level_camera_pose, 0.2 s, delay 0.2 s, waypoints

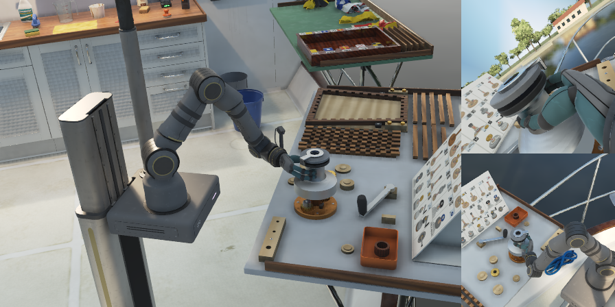R 188 858 1434, 96 12 -23, -24 -1 -97, 50, tips 11 7 104, 16 69 105, 2 70 105. Base. Camera 1003, -4 48 88, 100 8 0
R547714608596512477476499403050t500500500i500500500m500500500 B500500500

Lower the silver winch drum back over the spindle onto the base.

R547727609596512477476499403036t508542488i501473493m502485496
